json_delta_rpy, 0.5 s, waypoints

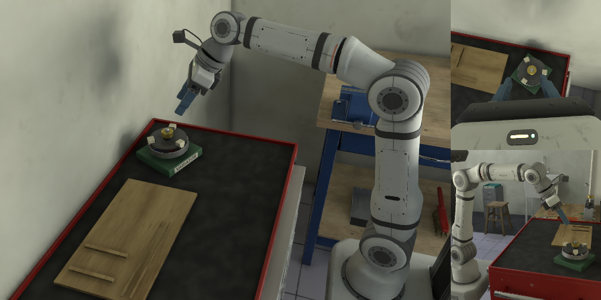R 609 -76 188, 51 16 -84, 30 -95 0, 60. Base. Camera 272 709 708, 21 -75 -62, -96 -28 0

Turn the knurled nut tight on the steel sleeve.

{"arm": {"position": {"x": -7.3, "y": 0.7, "z": 3.2}, "rotation": {"roll": 1.4, "pitch": -5.0, "yaw": 0.7}}, "base": {"forward": -0.3, "left": 0.1, "turn_left": 0.0}}
